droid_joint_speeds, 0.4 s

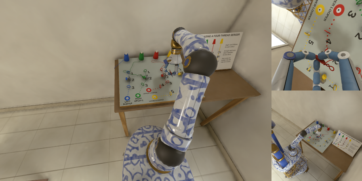R joints 30 36 20 68 -15 96 -11, 501 -169 890, -31 0 -95, 95 1 -31, 10, tips 0 -12 132, 11 6 132, -12 7 132. Torso joints 348. Base. Head -6 51. Camera 15 142 1366, 62 -7 -78, -11 -99 0

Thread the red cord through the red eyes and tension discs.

[0.05, 0.01, -0.02, 0.16, -0.01, -0.17, -0.04, 0.94, 0.000, 0.000, 0.000, 0.000, 0.000, 0.000, 0.000, 0.000, 0.000, 0.000, 0.000, 0.000, 0.000, 0.00, 0.00]
